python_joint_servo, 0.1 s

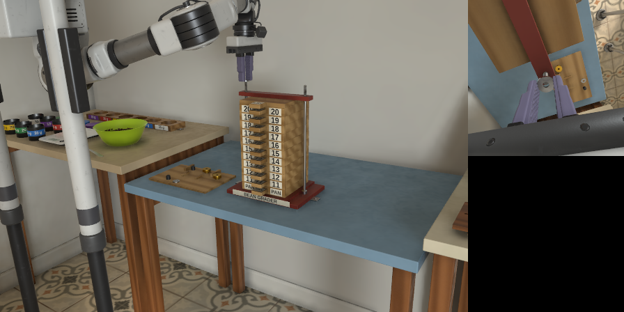R joints 80 105 -80 96 107 -99 -60, 677 -260 352, -1 0 -100, -98 21 1, 21. Torso joints 672. Base. Camera -507 -945 535, 81 50 -30, 52 -85 -4
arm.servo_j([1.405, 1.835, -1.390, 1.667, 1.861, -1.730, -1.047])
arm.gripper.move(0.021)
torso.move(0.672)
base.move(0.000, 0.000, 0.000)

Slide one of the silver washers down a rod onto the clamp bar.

arm.servo_j([1.406, 1.826, -1.397, 1.674, 1.852, -1.723, -1.045])
arm.gripper.move(0.001)
